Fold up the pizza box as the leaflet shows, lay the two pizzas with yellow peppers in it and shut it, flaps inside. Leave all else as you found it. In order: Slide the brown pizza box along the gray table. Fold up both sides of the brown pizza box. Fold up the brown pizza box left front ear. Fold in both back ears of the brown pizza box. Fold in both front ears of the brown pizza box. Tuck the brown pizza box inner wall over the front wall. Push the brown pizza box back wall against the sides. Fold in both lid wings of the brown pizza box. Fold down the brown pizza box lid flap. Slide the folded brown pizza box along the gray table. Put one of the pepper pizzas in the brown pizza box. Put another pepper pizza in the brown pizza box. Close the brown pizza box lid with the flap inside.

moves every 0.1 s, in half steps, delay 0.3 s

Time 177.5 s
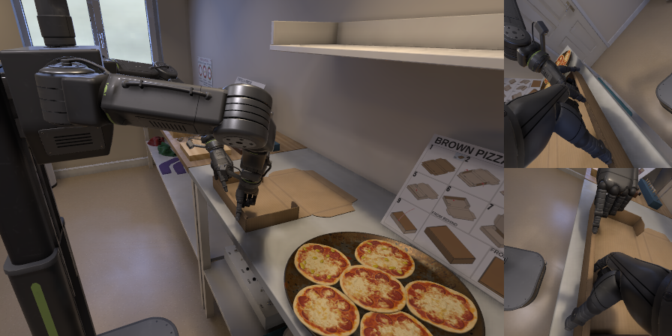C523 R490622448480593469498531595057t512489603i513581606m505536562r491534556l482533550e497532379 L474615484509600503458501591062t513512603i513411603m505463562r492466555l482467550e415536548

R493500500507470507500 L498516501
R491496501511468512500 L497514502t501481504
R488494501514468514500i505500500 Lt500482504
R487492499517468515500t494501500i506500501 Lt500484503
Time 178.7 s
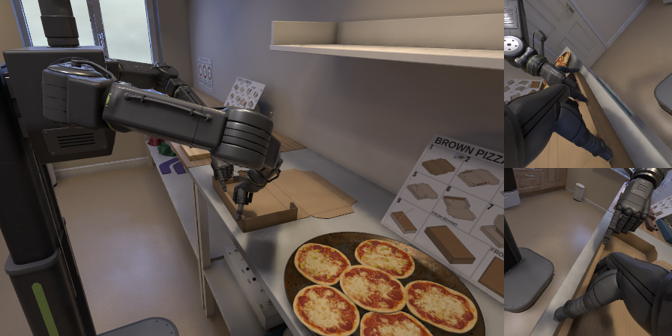C523 R489621448482595476461516591056t530491603i509582605m505536562r491534556l482533550e495540376 L474615484508600503460501592060t514511603i515412604m505463562r492466555l482467550e415536549

R488514501478490495500t471500498i514496502
R490516499482488498500t470500497 Lt498487503
R492516498486486500500i515495502
Ri516495502
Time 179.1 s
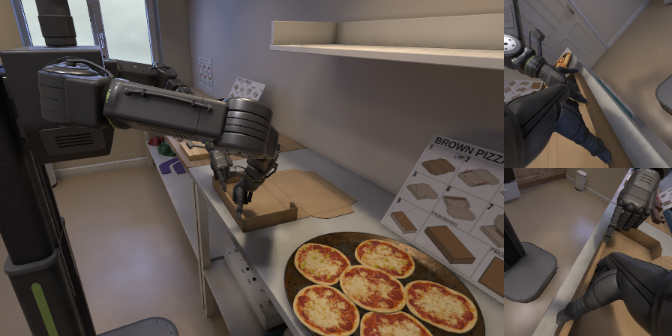C523 R489621448486594468465526590057t525490603i509583605m505536562r491534556l482533550e496537380 L473615483509600502460502592060t512511603i513413604m505463562r492466555l482467550e415536549

Rt471501496
Rt469502496i517494502
Rt470502496i518493502 Lt499486503
Rt467502495 Lt500486503
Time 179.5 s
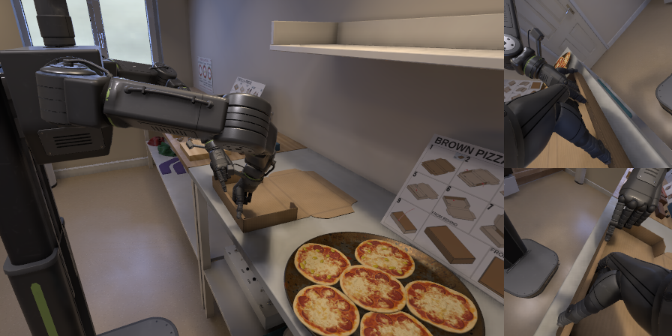C523 R489622448487593464466530589059t523488603i509583605m505536562r491534556l482533550e496536382 L473615483509600502460502591061t512512603i512413604m505463562r492466555l482467550e415537549

hold
Rt468503495i518492502
Rt469503495i518491503 Lt500487503
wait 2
Rt469503495
Rt470504496 Lt500488503
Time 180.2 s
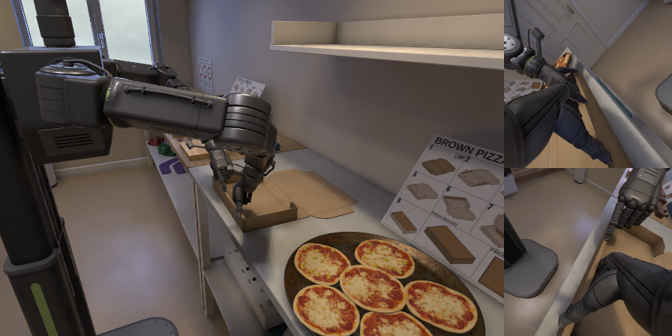C523 R489622448487593465467530590059t522488603i509583605m505536562r491534556l482533550e496536382 L473615483509600502460501592061t512512603i512413604m505463562r492466555l482467550e415536549

Rt472503497
Rt471504496 Lt501488503
Rt474503497
hold
Rt473504497
Rt476504498
Rt475504498
Rt477504498
Rt476504498 Lt501488503
Rt479504499 Lt501489503
Rt480504499
Rt481504499
Rt482504499 Li500511503
hold
Rt483504500
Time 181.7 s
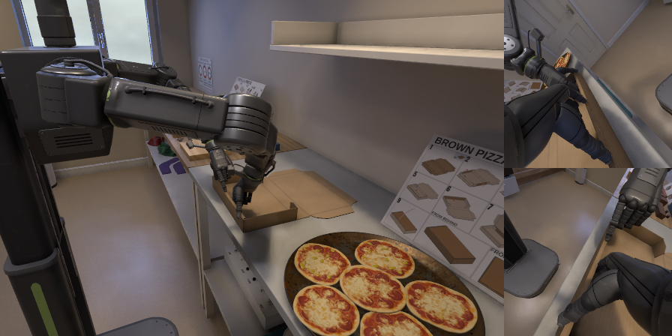C523 R489622448487592464466530589058t524489603i509583605m505536562r491534556l482533550e496536382 L473615483509600502460502592061t512512603i513413604m505463562r492466555l482467550e415537549

Rt484505500 Li499511502
R491512497t485505500
Rt487505500
Rt486504500
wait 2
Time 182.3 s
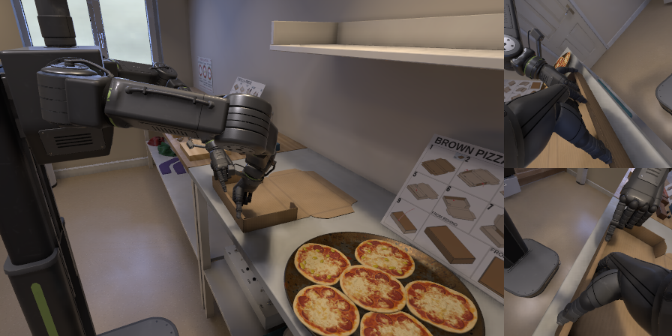C523 R489622448487592464465530589057t525489602i509583605m505536562r491534556l482533550e496536383 L474615483509600502460502592061t513512603i513413605m505463562r492466555l482467550e415536549

R489512495492498503500 Lt499490502
R491512494492510503500 L500532507i498511502
R490512492491520504500
R490512492492524503500i516492502 L500530507
R490512492494528502500 L501526504
R491508489498532501500e501486487 L501524504
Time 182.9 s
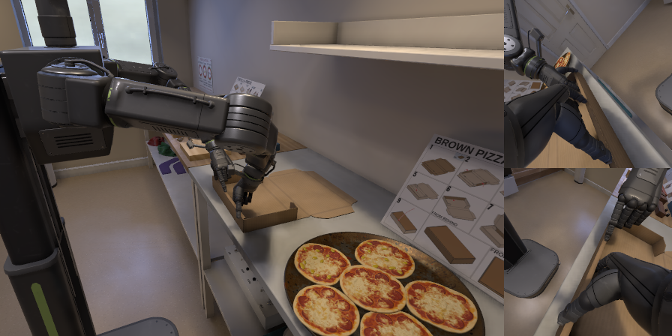C523 R489622448485592464469530590057t523489602i511582605m505536562r491534556l482533550e496536382 L474615483509600502460502592061t513512602i513413604m505463562r492466555l482467550e415536549

R492488488507530496500i512492501e500472471 L501518504t499491502
R491460487514524488500i509492501e498460453 L501512504
R493442490517508486500i506493501e492472438 L499504503t499492502
R496438491517494486500i502494501 L497494502500500500500
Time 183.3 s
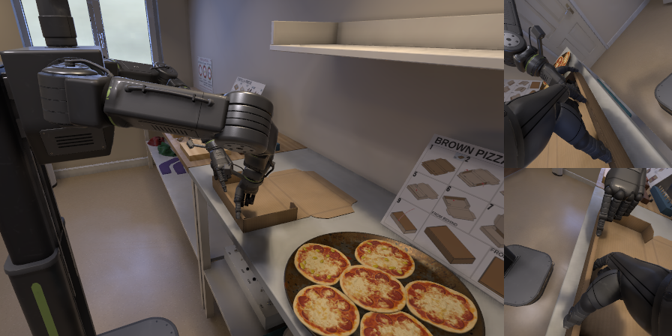C523 R489622448479592467488531594057t515490602i518582606m505536562r491534556l482533550e496534380 L473615483508600503460501592061t513511603i513413604m505463562r492466555l482467550e415536549

R501444490513484487500t502497501i500495501 L496484501502502499500i497512502
R505450489513480487500t502496501i497498500 L497476499t499496501i499504501
R501466487512480485500t501497501i493508499 L529476500502502496500t499500500i501491498
R496484483512482485500t500499500i491512497 L572482503503500493500t501505499i502488498
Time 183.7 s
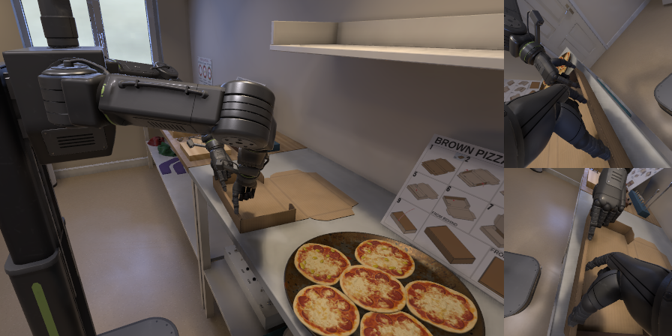C523 R489615447483596477499523597051t511493602i525578607m505536562r491534556l482533550e496529371 L473614484508600503460501592054t513507604i512418605m505463562r492466555l482467550e415536549

R493500478512484482500i493512497 L608490503505500489500t501506499e558510461
R493506478513484484500i494506498 L625496504506500487500t501505499i501495499e566516451
R492508477513484484500 L629500503507500486500e565526445
R490508478511484483500 L628504504506500487500e565532438
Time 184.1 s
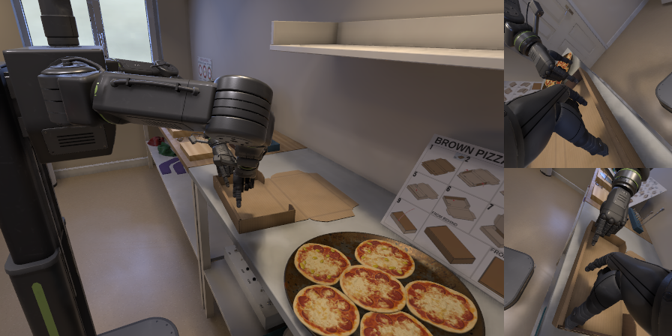C523 R490608445494598483490516598057t512490603i519583606m505536562r491534556l482533550e494526364 L478611484510599504461501592053t512505604i512416605m505463562r492466555l482467550e416534548

R490508478511484483500 L625514504506500487500t500501500e565540428
R490508478512484482500 L623522505506500484500
R493508478512484482500 L609546505506500484500
R491508479512484482500 L592568504506500484500
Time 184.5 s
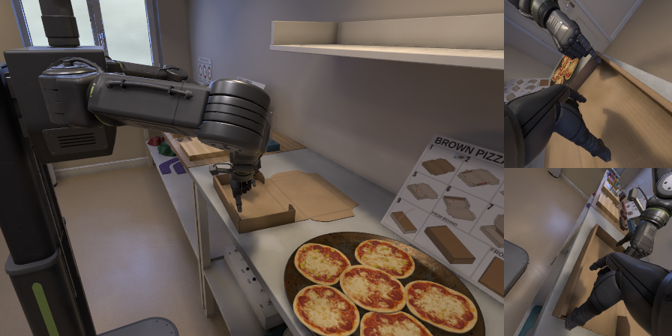C523 R489609441505599490482510598060t512490603i513589604m505536562r491534556l482533550e492527358 L500611485516598507461500592060t513510603i513411604m505463562r492466555l482467550e427538539

R492506484508488487500 L557564503504498488500
L527540501
hold
hold
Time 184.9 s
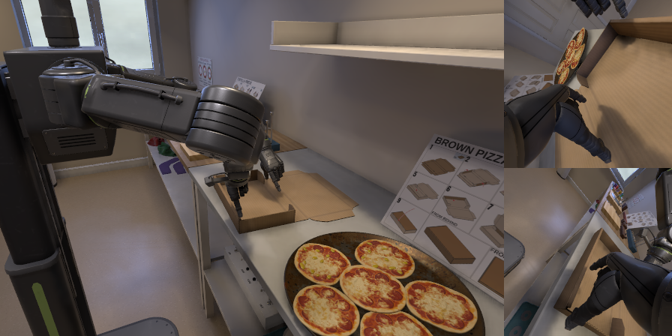C523 R489610438516599498473506596060t512490603i513589604m505536562r491534556l482533550e489528353 L520617486524597509462500592061t513511603i513411604m505463562r492466555l482467550e437547525

hold
hold
hold
L496498501
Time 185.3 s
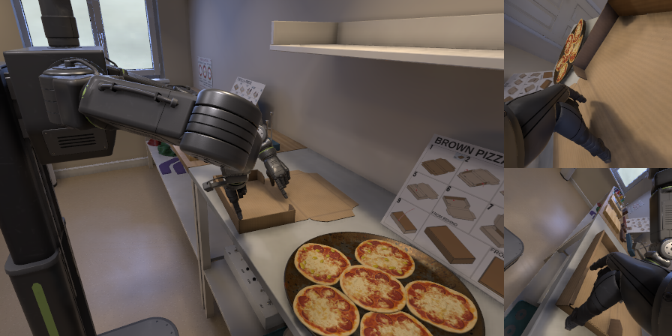C523 R488611437519598501471505596060t512490603i513589604m505536562r491534556l482533550e488529351 L524622486527596511461501592061t513511603i513411604m505463562r492466555l482467550e438552520

L494498502
hold
hold
L496498501
hold
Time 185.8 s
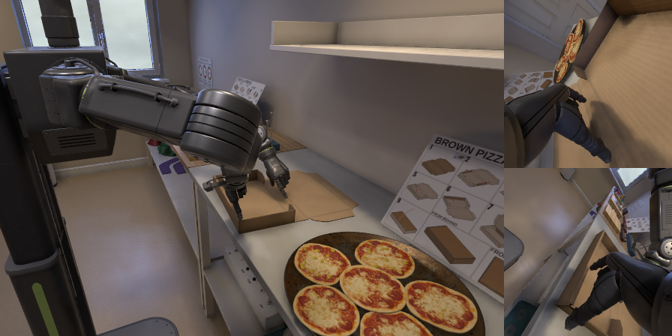C523 R488611437519598501471505596060t512490603i513589604m505536562r491534556l482533550e488529351 L524622486527596511461501592061t513511603i513411604m505463562r492466555l482467550e438552520

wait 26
R496500498501498497500t500508501i499492501 L495514489500506500500
R495500496502496496500t500511498i499486494 L494528480500510500500
R496502493504494495500t500514492i499484490 L494534480500510500500
R496502493506494494500t500513487i500488487 L495528489
R494502492504494492500t500510488i501490491 L496516498
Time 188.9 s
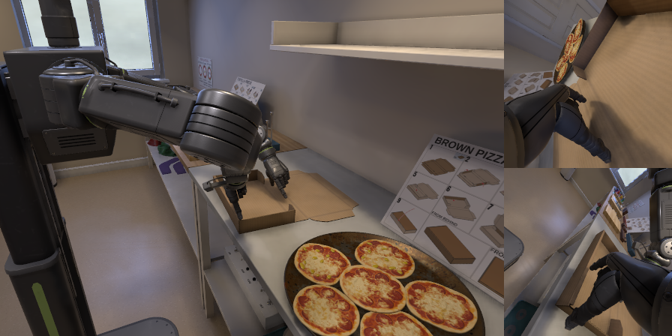C523 R488611437519598501471505595058t513491604i513588604m505536562r491534556l482533550e488529351 L523623486527596511462501592061t513511603i513411604m505463562r492466555l482467550e438552520

R494504492504494492500t501511493i502490496 L494512502
R497504492504494492500t500506499i500501500 L488512501501500504500t502498501
R498504494506494494500t500508498i501493498m500500499r500500499l500500499 L477512501497498509500t503498501
R498502494504494495500t500501500i500498500m500501500r501500500 L460510498494496516500i504500500
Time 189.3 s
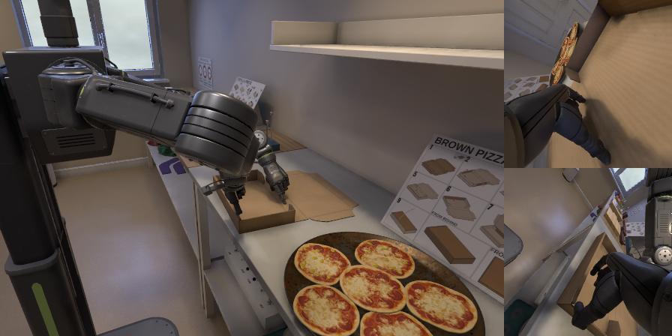C523 R488611436522597504468503595032t513508593i513569592m505536562r491534556l482533550e487529349 L523626483528596509466501594062t511512602i511411604m505463562r492466555l482467550e439556516

R496502493504494495500t500502499i500496500r501500500 L446510498492494520500t507498501e485492532
R496500493503494493500t501501500m500500501r500500501l501500500 L434508498491494523500t511498502i506501501
R494502494504494492500t501507498i502491497m500500499r499500499l501500499 L432510499492494524500t511497502
R496502493504494492500t500499500i500499500m500499500r499500500l500500501 L432510499490494525500t512497502i505501501
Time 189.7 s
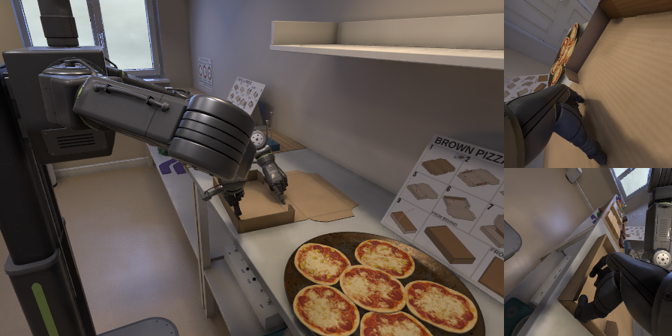C523 R488612434526596508464502593020t513516591i514561591m505537562r492534555l482533550e486530346 L520627483522597508464501593062t506511602i510410603m505463562r492466555l482467550e437555520

R496502493506494494500t500499500i500501500 L434512498490494525500t511496502
R497502492504494495500t500498501m500500501 L441512498490494521500
R497502495504494495500 L452512500492496517500t508495502i503502501
R498502497 L468512499
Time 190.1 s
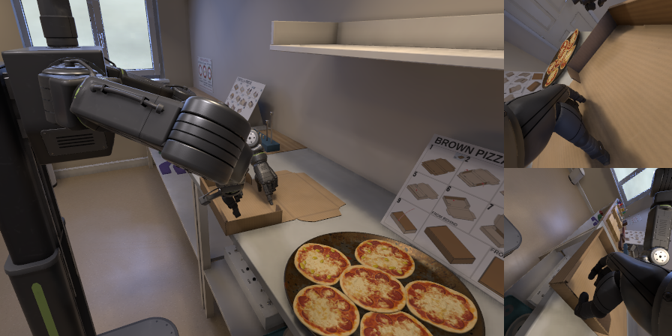C523 R487612433530595511461501592014t514520590i515556590m505537562r491534555l482533549e484531345 L510626482511599504461500592062t511512603i513411604m505463562r492466555l482467550e435552525

R497500499501498497500 Lt506495502
Li501503501
R498498501 Li500503501
hold
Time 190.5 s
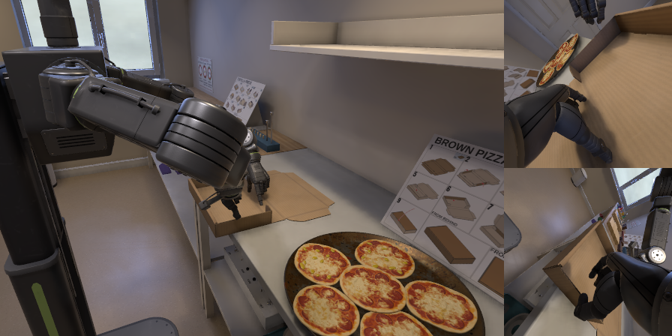C523 R487613432532594515458500591018t514518591i514561591m505537563r491534556l482533550e483531343 L503626482501600500458500591062t514511603i515410604m505463562r492466555l482467550e432552529

R497502499t500503500i500498500 Li500503501
R493522497500502500500t500505500i500495500 Lt506495502
R489542495500504500500 L492512503498498501500i500503501
R491542497i501495500 Li500504501
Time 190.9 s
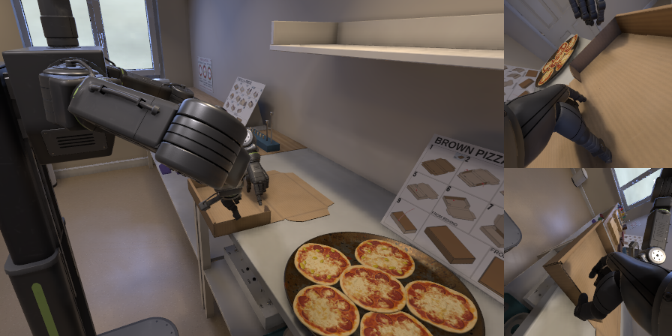C523 R487613432532594515458500591018t514518591i514561591m505537563r491534556l482533550e483531343 L502626482501600500459500591062t513511603i514410604m505463562r492466555l482467550e432552529

R493528500i501495500 Lt506494502
R497514502t501501500i501495500
R497508502t500502500i500495500
R497506502t500503500i500495500 Li500503501
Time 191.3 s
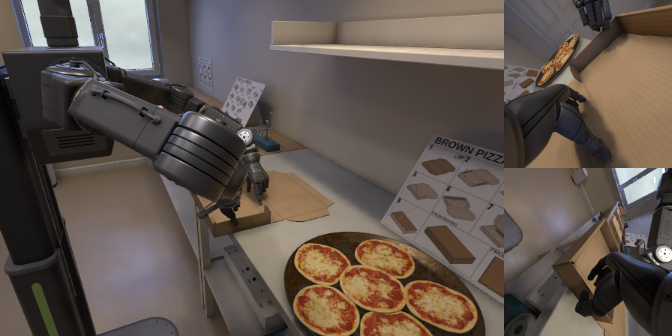C523 R486619431532594514459500591011t514523591i515556591m505537563r491534556l482533550e483535343 L502626482500600500458500591061t513511603i514411604m505463562r492466555l482467550e432552529

R498506501t500504500i500495501
R498506501t500504500i500495500
R498508501i501495500 Li499504501
R497508502t500503499i501495499
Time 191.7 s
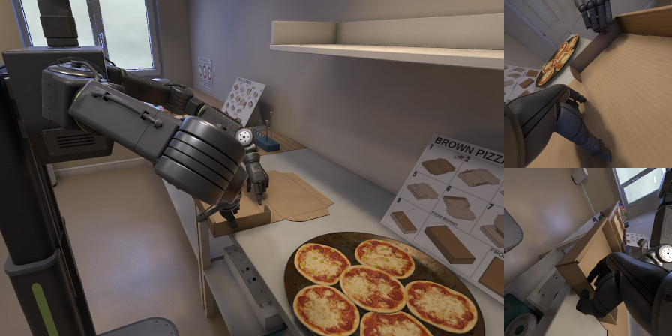C523 R486621431532594514459500591005t514526591i515549592m506537563r491534556l482533550e482537343 L502626482500600500458500591061t513511603i513411604m505463562r492466555l482467550e432552529

R499506503t500504500i500500499 Lt506493502
R503490505495500511500t500504500i500501500
R511470505490500521500t500504500e532438534 Li500503501
R520452508485500529500t500504500e538420547 Li500502500
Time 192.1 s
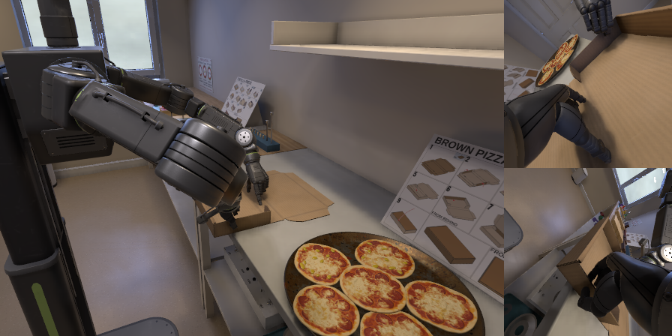C523 R486622431532594514459500591000t514529590i516545592m506537563r491534556l482533550e483538344 L502626482500600500458500591061t512511603i513411604m505463562r492466555l482467550e432552529

R528442513483500535500t500504500e527440537 Lt507493502i500502500
R533440517480500539500t500500499i500498499e515472523 Li500501500
R535438520481500544500t501504497i501493497m500500498r500500499l501500499e512496521 Li500501500
R539442522482500545500t502508494i502489494m500500497r500500497l501500498e517502532 Li500501500
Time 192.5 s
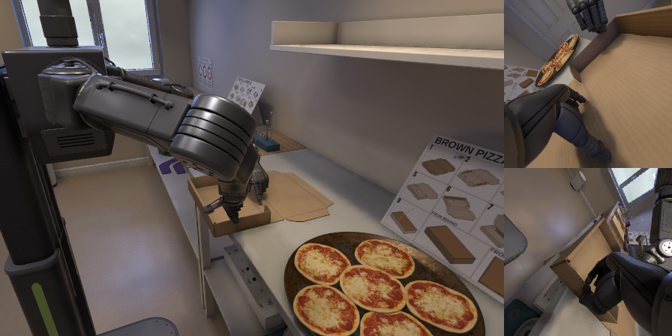C523 R489616431519598507459501591000t514534591i516547592m506537563r491534556l482533550e488528349 L502626482500600500458500591061t512511603i513411604m505463562r492466555l482467550e432552529

R544446526482500545500t502511494i502489493
R548452528483500543500m500500497l501500498 Li500500499
R550460529482500541500m500500497r500500498l501500498 Li500500499
R543470525484502534500t501507496i501493496r500500498
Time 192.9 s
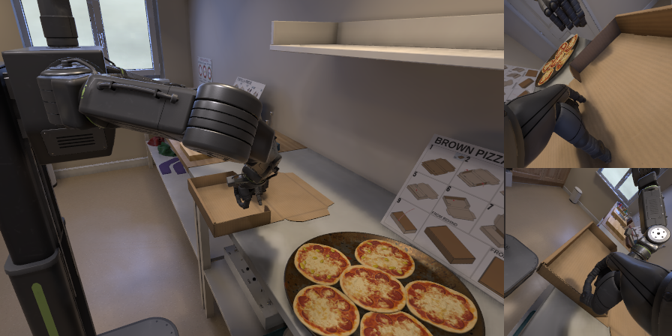C523 R494607434497600497459501591000t515535589i516543591m506537561r491534554l482533549e489527352 L502626482500600500458500591061t513511603i513411604m505463562r492466555l482467550e432552529

R531480518489500527500t500501499i500499499m500500497r500500498l500500498 Lt507493502i500499499
R512492507497500509500t500499500i500500499r500500498l500500498
R491502497503500493500m500500498
R470516487507502478500i500499500r500501499l500501499e488488460
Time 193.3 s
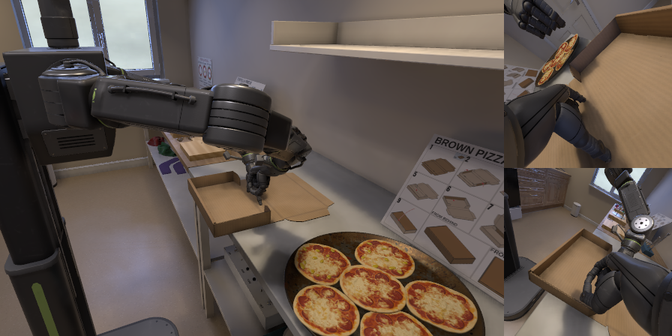C523 R502601438473596488459500591000t515536589i517543591m506537557r492534552l483533547e493528363 L502626482500600500458500591061t513511603i513410603m505463562r492466555l482467550e432552529

R455524479513502470500i500499500m500500501l500501500e481488446 Lt506493502i499499499e499506496
R450532478516500463500t500501500
R448538479518500462500r500501501
R452542482518500462500t500503499i500498499m500500501l500500501 L493508500i500499499
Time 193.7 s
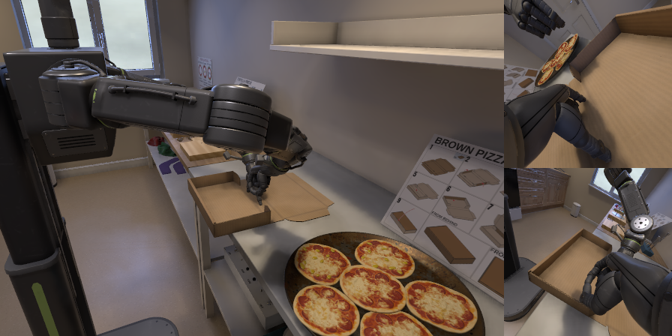C523 R499602437480597490459501591000t515534590i516544591m506537555r492534550l482534545e493527360 L502626482500600500458500591061t513511603i513410603m505463562r492466555l482467550e432552529

R456544484516500463500t501505497i501495497m500500499r500501500l501500500 L494500502i500499499
R462542487516500466500t500502499i500498499r500501498l500500499e482510466 L494478502i500499499
R465542487515498468500m500500499r500500499l500500499e483522471 L494452502
R472536490513498472500t500501500m500500501e483530475 L498436508504496495500i500498499
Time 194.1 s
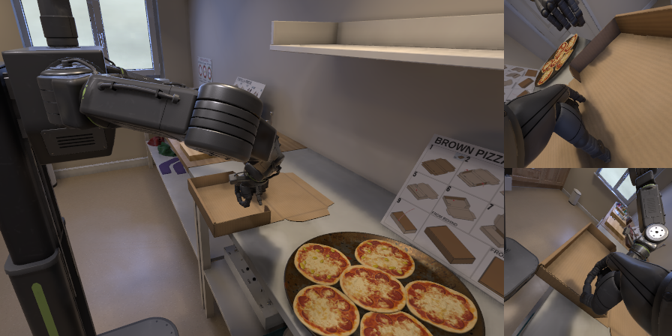C523 R492610433503600500460501591000t514535589i516544591m506537557r492535551l482534546e489527352 L502626482500600500458500591061t512510603i513410603m505463562r492466555l482467550e432551529

R477532491511498476500r500499501l500500501e485532481 L499432517512492489500t496504499i500499500
R482526495508500480500i500499499r500500501 L502436525517488486500t494506499
R486524497508500483500 L504438531519486485500
R488526496508500483500 L505434552515490490500
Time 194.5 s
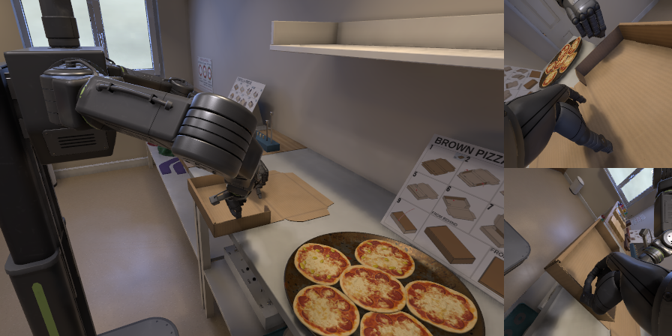C523 R488616432518598507459500591000t514535589i516544591m506537556r492535550l482534545e486530348 L502619483501600501457499590054t519504605i513412604m505463562r492466555l482467550e432547532

R488530496508500483500t501502499i501498500 L509426575508494494500
R489532495506500487500t501507498i501494499 L508440569t500501500
Rt502512496i502491497m500500499r500500499l501500499 L504466543
R504526499499500496500t502512497i501491498m500500498r500500498l500500498 L504490517
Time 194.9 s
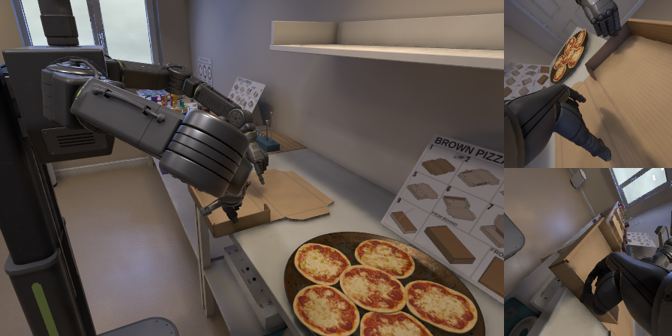C523 R486619431529595513459500591000t514534588i516543588m506537557r492535551l482534546e482536343 L503606491509599512451494587060t513510603i513411604m505463562r492466555l482467550e429534539

hold
Rm500500498r500500498
Rm500501498r500501498l500501499
hold
